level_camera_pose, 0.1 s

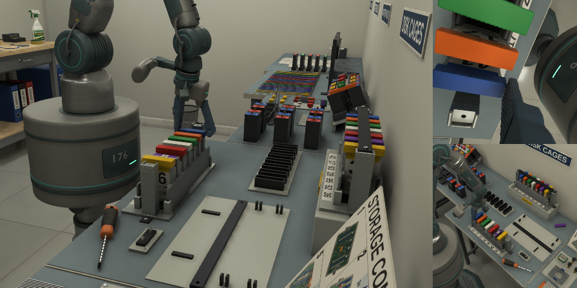R -95 361 1134, -15 97 18, -94 -19 27, 83. Base. Camera 1343, 1 34 94, 100 -2 0
R476590533485597518406481527083 B500500500

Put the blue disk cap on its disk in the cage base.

R476588533486597519405481526083
